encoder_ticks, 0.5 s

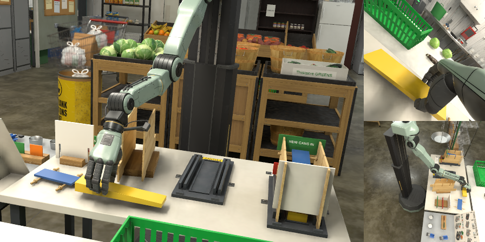R joints -4 36 48 7 -47 -18, 799 76 54, 2 -7 -100, 95 30 0, 49, tips 21 20 149, 26 88 150, 5 88 150, -17 87 145. Torso joints 751. Base. Camera 1731 781 624, -86 -43 -29, -46 88 7
2008,2454,2597,2124,1512,1841,49,21,20,149,26,88,150,5,88,150,-17,87,145,751,0,0,2048

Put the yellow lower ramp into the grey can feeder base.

2008,2451,2619,2123,1492,1844,35,21,59,138,26,66,144,6,75,147,-16,82,144,751,0,0,2048
